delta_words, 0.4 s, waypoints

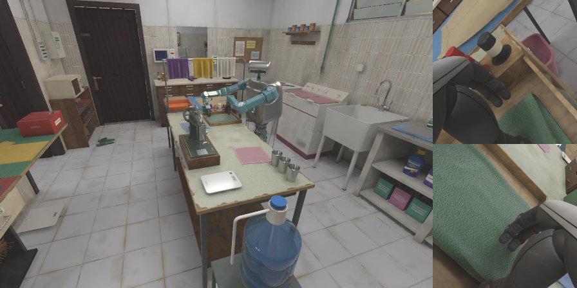R -80 739 2137, 0 100 0, 31 0 -95, 56, tips 15 11 125, 21 82 125, 4 82 125. L 138 740 2206, 0 100 0, 30 0 -95, 56, tips 15 -11 125, 21 -82 125, 4 -82 125. Base. Camera 1576, 0 46 89, 100 -1 0

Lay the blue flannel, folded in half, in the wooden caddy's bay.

R up 86 away 1 close 1t500500500i500500500m500500500 L up 86 away 2 close 1t500499500i500500500m500500500
